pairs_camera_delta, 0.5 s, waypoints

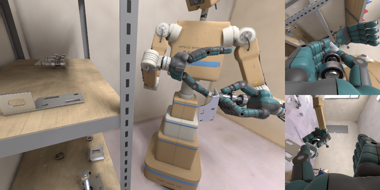R 289 -94 534, 97 22 -13, 15 -90 -41, 156, tips 0 -95 181, 43 93 183, 14 93 183, -14 93 183, -43 93 183. L 348 9 538, -97 -22 14, 23 -97 1, 17, tips 0 25 177, 43 -18 183, 14 -18 183, -14 -18 183, -43 -18 183. Camera 648, 7 -91 -40

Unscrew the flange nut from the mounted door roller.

R: position x=-6 y=+27 z=+4 rotation rx=-0.5 ry=-0.1 rz=+0.3 thumb thumb_x=+0 thumb_y=-3 thumb_z=-1 index index_x=+0 index_y=+0 index_z=+0 middle middle_x=+0 middle_y=+0 middle_z=+0 ring ring_x=+0 ring_y=+0 ring_z=+0 little little_x=+0 little_y=+0 little_z=+0 | L: position x=+1 y=-3 z=+2 rotation rx=+0.0 ry=+0.4 rz=+0.6 grip=-15 thumb thumb_x=+0 thumb_y=-12 thumb_z=-4 index index_x=+0 index_y=+10 index_z=-4 middle middle_x=+0 middle_y=+10 middle_z=-3 ring ring_x=+0 ring_y=+10 ring_z=-3 little little_x=+0 little_y=+10 little_z=-3
